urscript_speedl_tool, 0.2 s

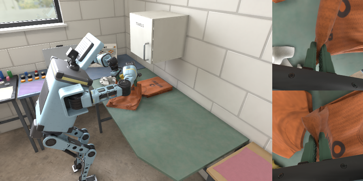R -11 807 1417, 20 97 11, -43 19 -88, 7. L -178 805 1502, 19 97 11, -43 19 -88, 7. Base. Camera 950, -1 52 85, 100 1 0

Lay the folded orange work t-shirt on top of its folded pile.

speedl(in_tool([0.017, 0.001, 0.003, 0.04, -0.01, 0.40]), a=5) # right
rq_move(243) # right
speedl(in_tool([0.015, -0.075, 0.015, 0.09, 0.02, 0.40]), a=5) # left
rq_move(244) # left
set_base([0.000, 0.000, 0.00])
